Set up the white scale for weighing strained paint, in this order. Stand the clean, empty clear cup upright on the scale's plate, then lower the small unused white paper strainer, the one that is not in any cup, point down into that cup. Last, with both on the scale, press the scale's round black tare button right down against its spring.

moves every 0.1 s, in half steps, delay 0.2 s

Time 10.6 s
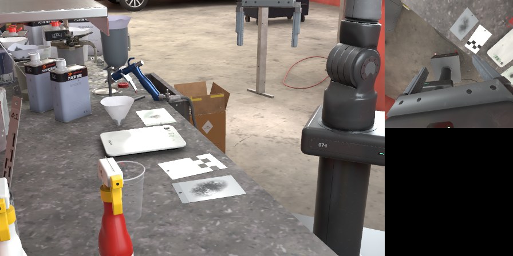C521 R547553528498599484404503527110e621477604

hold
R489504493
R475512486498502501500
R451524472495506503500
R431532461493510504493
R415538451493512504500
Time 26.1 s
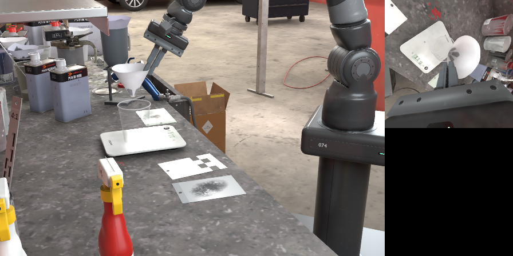C521 R474582575450586496414449493003e588482599

R500506500
hold
hold
R500500500
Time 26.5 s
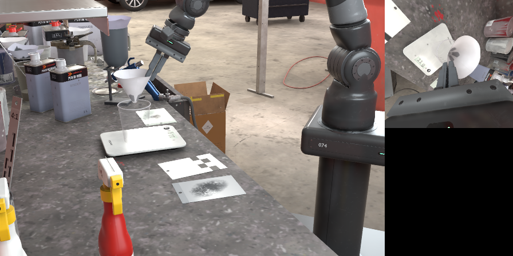C521 R474584574450586496414450493003e588482598

hold
R500502500
R500514500
R500530500501498502500
R502546499e480508499
R502552499501498502500
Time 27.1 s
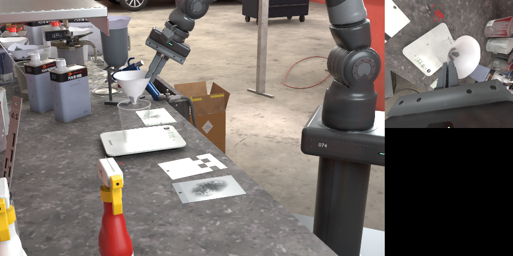C521 R474588574449586496414449492003e586483598

R502552500500498502500
R502546499
R502536500
R500524500500500500515
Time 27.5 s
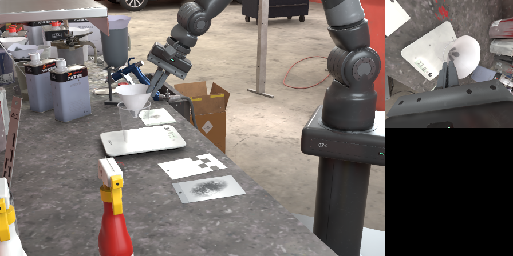C521 R474598574448585496415448492003e581484597

hold
hold
hold
R500500500
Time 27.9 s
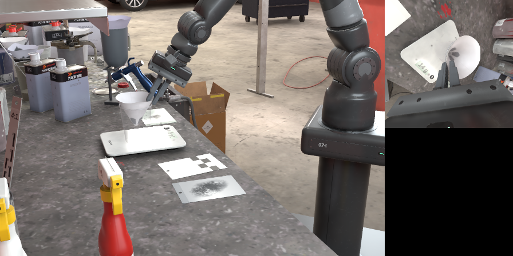C521 R474601574448585496415448492015e579485596

hold
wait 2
R510482500
R521466507500500500497
R531460532500500498500
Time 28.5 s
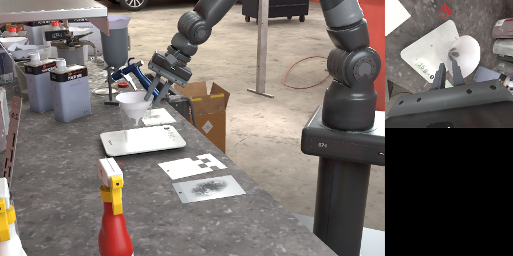C521 R475601574448585496415448492018e580485596

R530470563501502496500
R524502582501502494500
R515542586500502492483
R509578568500502492500
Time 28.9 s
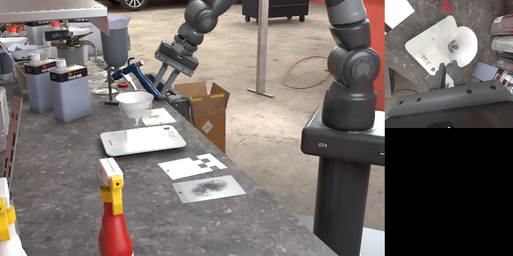C521 R480594582449586496414449492015e588482602

R506594543499502494500
R504590517501502494500
R502572509
R500546502
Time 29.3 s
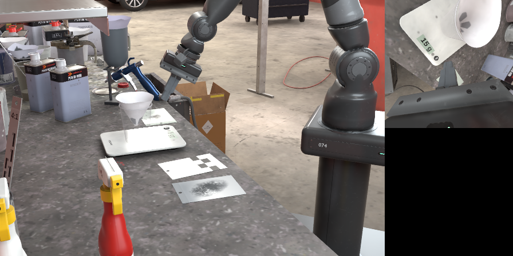C521 R482610594454589497412454493000e577486604

R500528502
R500512498
R500506498
R500502500
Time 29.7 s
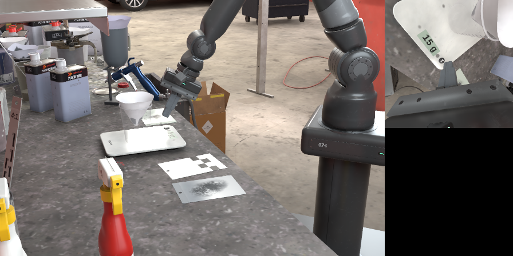C521 R482619595455589497411455493000e572488603

hold
hold
R500514500
R498528501
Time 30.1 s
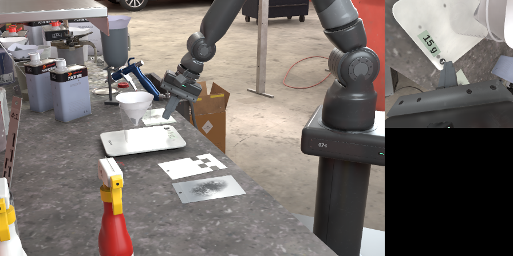C521 R482620595455589497411455493000e571488602

R498534501
R498528500
R498522500
R498518500
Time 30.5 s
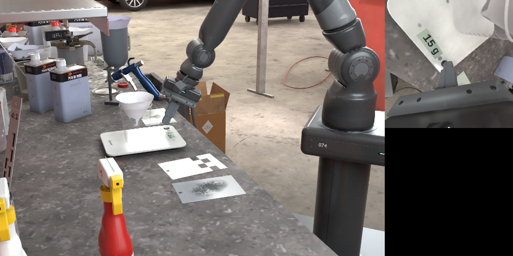C521 R482626595455589497411455493000e567491601

hold
R500506500
hold
hold
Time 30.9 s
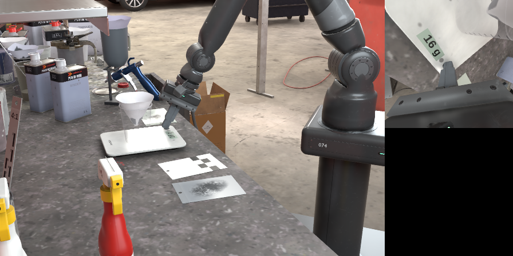C521 R482627595454589497411454493000e565492601

R502486500500500500512
R506462501500500500540
R526434502500500500540
R547416503500500500540
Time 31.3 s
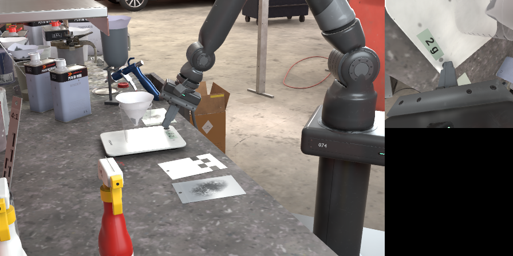C521 R482624595454589497411454493000e568490602

R563406505500500500540e615452525
R569406504500500500540
R568410506500500500540
R563416503500500500540
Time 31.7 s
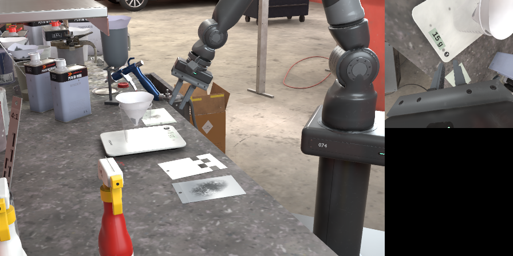C521 R494606596454589497411454493031e590481606

R549434503500500498540
R534454502500500498540
R516478502498500500540
R506492501498500500540
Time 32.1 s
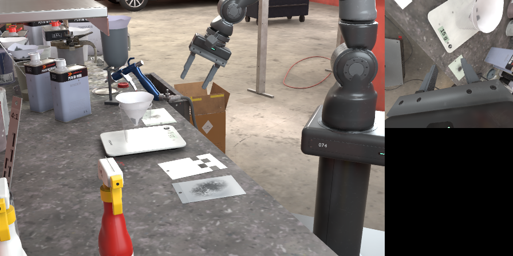C521 R505591596454589497411454493071e610478604

R500500500500500500534
hold
hold
hold
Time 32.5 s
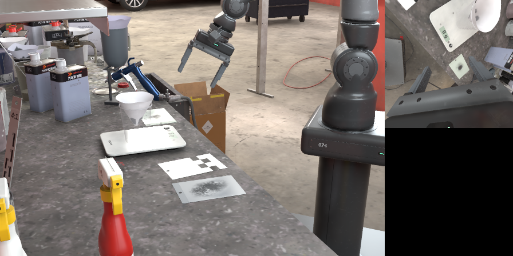C521 R505591596454589497411454493107e612477604

hold
hold
hold
hold
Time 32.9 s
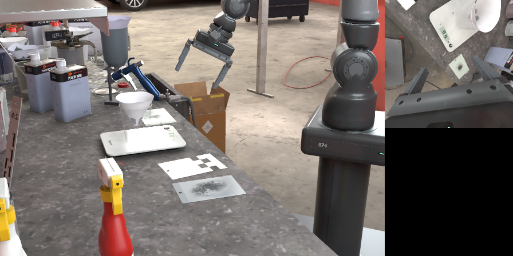C521 R505591596454589497411454493110e612477604

hold
hold
hold
hold
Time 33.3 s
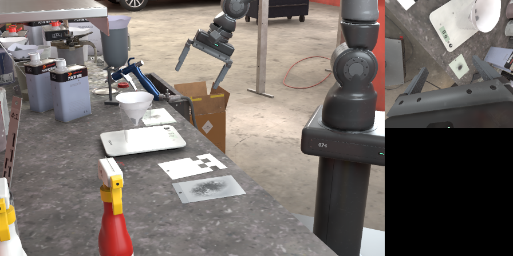C521 R505591596454589497411454493110e612477604

done
